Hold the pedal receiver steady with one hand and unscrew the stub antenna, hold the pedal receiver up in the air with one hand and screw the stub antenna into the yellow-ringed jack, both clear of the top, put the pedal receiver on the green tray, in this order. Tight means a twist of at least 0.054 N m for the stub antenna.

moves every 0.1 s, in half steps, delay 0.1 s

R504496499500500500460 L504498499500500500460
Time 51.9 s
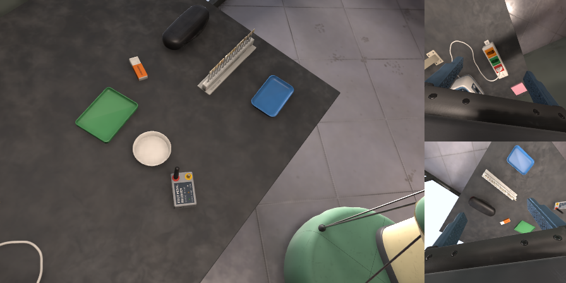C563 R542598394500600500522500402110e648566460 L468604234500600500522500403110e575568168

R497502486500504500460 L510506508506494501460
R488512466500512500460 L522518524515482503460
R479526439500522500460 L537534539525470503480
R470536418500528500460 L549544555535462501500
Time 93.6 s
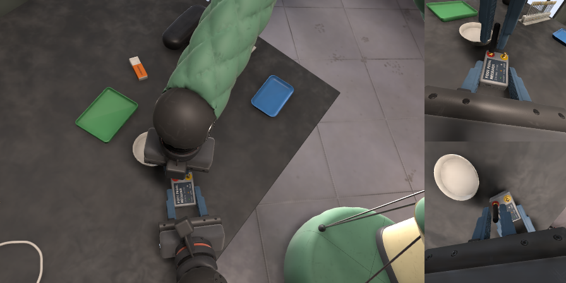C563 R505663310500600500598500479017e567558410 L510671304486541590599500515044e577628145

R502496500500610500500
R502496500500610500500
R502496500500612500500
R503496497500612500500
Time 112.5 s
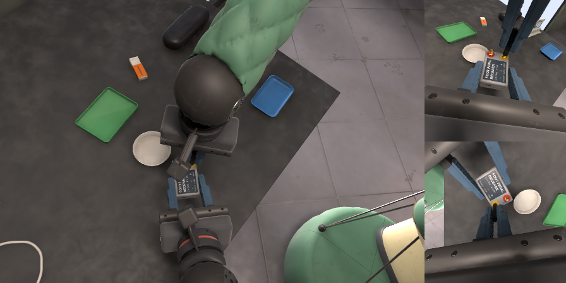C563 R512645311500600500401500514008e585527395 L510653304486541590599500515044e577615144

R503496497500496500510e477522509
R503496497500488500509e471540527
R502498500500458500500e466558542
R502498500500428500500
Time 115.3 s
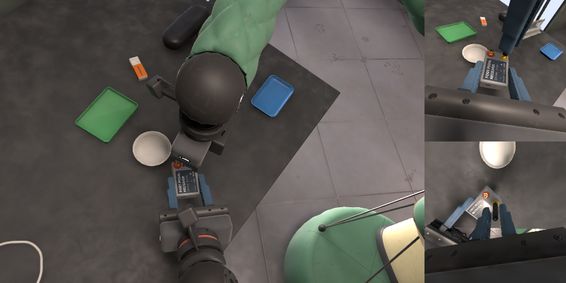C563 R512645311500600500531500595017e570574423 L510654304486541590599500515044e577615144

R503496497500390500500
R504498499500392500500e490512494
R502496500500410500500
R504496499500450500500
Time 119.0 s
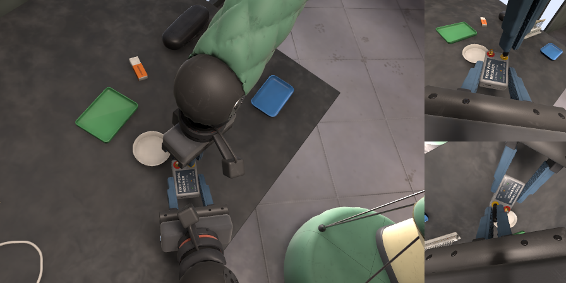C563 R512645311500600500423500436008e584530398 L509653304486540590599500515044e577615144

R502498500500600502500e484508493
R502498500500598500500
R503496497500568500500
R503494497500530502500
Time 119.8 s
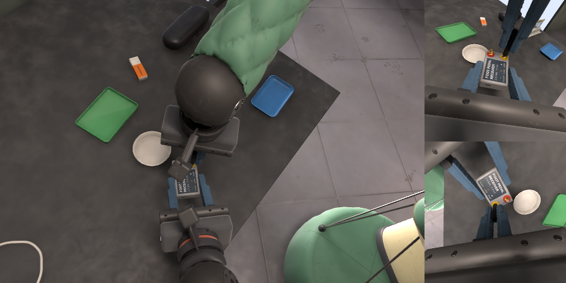C563 R512645311500600500401500514008e585527395 L510653304486541590599500515044e577615144

R503496497500492502500e476528513
R503496497500464502500e467552536
R504498499500432500500
R502500502500410500500
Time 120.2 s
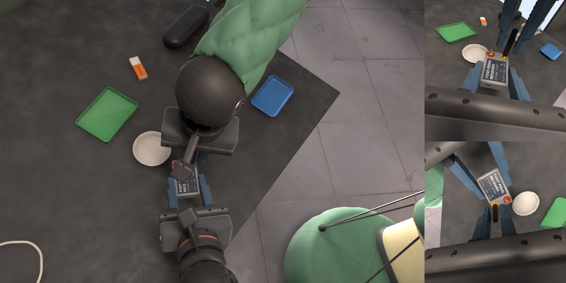C563 R512645311499600500400499503017e583532399 L510653304486541590599500515044e577615144

R502498498500400500500e463568539
R503496497502392500500e458590550
R502496500502392500500
R502498500500390500500e469564527
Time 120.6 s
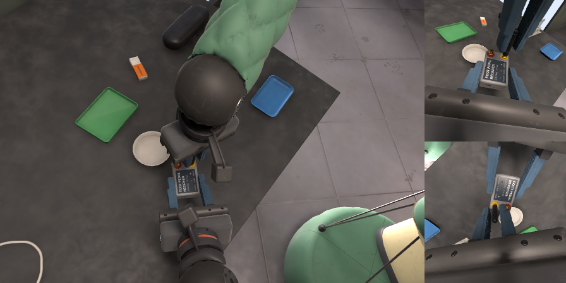C563 R512645311499600500421500439017e578545410 L510653304486541590599500515044e577615144

R503496497500392500500
R504498499500392500500
R502496500500392500500e479540509
R502496498500394500500e482528502
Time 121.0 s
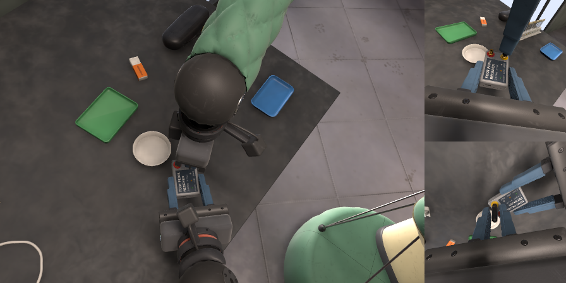C563 R512645311500600500488500401017e575555416 L510653304486541590599500515044e577615144

R502496498500394502500
R503498497502394502500
R504498499502390500500
R502496500500392500500e480536504
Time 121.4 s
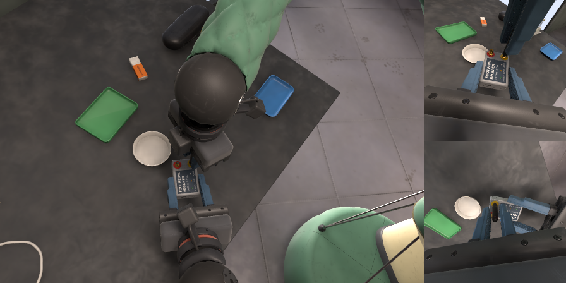C563 R512645311499600500561500421017e573560418 L510653304486541590599500515044e577615144

R502496500500390500500
R502498500500388502500e482534504
R503498497502388502500
R503496497502390500500e482532500
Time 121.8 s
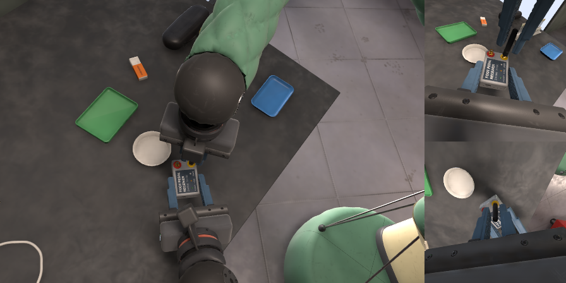C563 R512645311500600500599500487017e572566421 L509654304486541590599500515044e577615144

R502496500500392500500
R502496500500390500500
R502496500500390500500e484528499
R503496497500390502500
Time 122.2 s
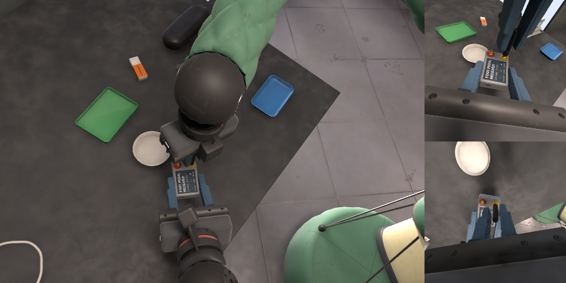C563 R512645311500600500579500561017e570571422 L509654304486541590599500515044e577615144

R502498500500390502500e486528501
R502498498500392502500
R502498498502392500500e490502490
R504496499502396500500
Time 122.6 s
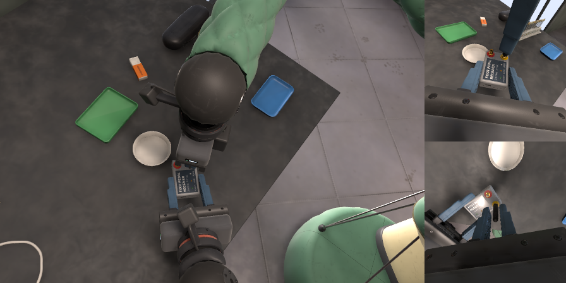C563 R512645311499600500512501599017e569576424 L510654304486541590599500515044e577615144

R504494499500394500500
R504498499500406500500
R502498500500442500500
hold
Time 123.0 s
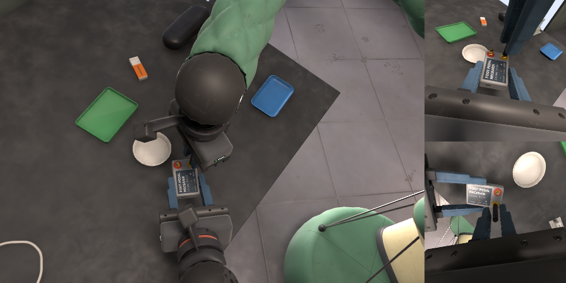C563 R512645311500600500443500582017e569576423 L510653304486541590599500515044e577615144

hold
R502496498500506502483e494494489
R502496500500518502500e497480484
R504496499500544500500e500466482
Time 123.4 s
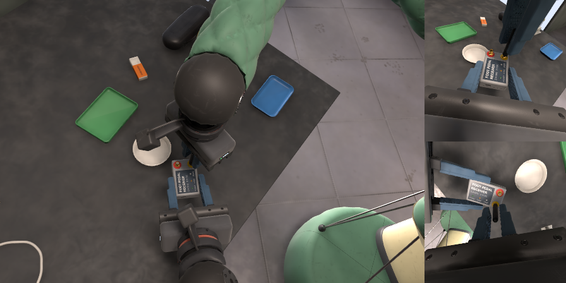C563 R512646311499600500437500577011e569575423 L509654304486541590599500515044e577615144

R504496499500570500500
R502496500500590500500
R502496498500602500500
R502496500500608500500e496480482
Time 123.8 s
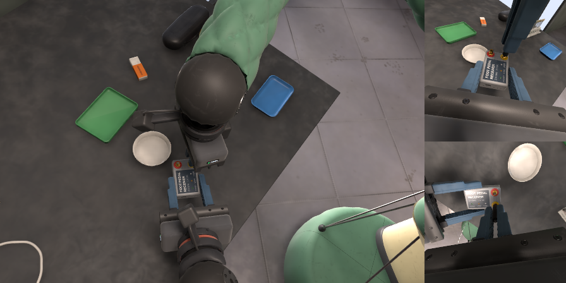C563 R512645311499600500476500597008e571569422 L510653304487541590599500515044e577615144

R503496497500610500500
R504498499500610500500
R503496497500608500500e498476480
R503496497498608500500
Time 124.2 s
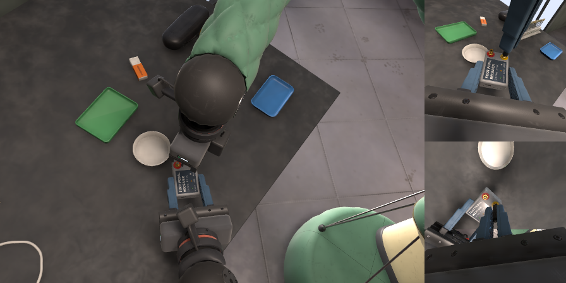C563 R512646311499600501551500586008e573563419 L510654304487541590599500515044e577615144

R502496498498608500500
R502496498498608500500e493490485
R503496497498606500500
R502498500498608500500e496486482
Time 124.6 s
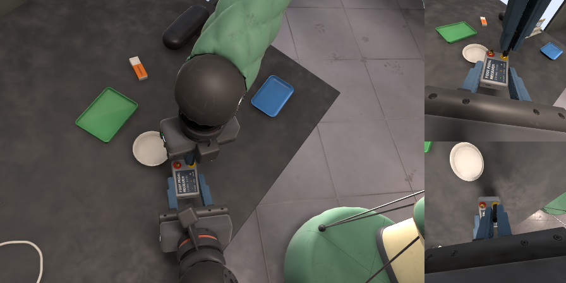C563 R512645311499600501597500526008e574557417 L509653304486541590599500515044e577615144

R502496498498610500500
R502496498498608500500
R503494497498608500500
R502496498500608502500
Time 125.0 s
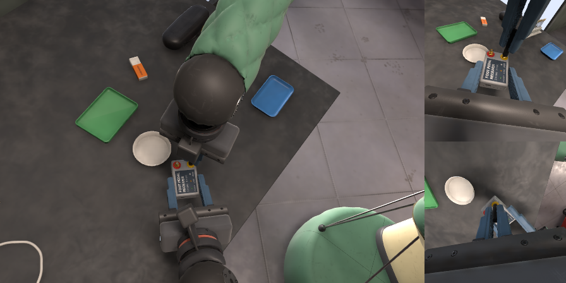C563 R512646311500600500587500450008e576551414 L509654304486541590599500515044e577615144

R502496498500610502500e501466465
R502496498498608502500
R502496500498610502500
R502496500498610502500
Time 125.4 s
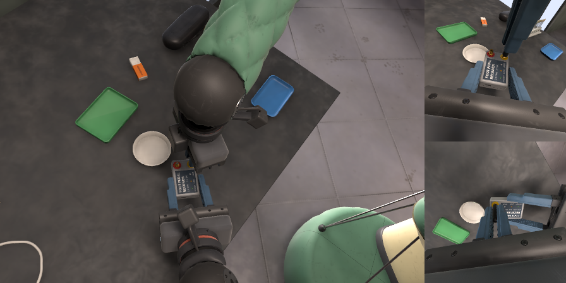C563 R512646311500600500527500404008e579543409 L509654304486541590599500515044e577615144

R502496498500610502500
R502496498500608500500
R502496498500602502500e500466455
R502496500500600502500e491494479
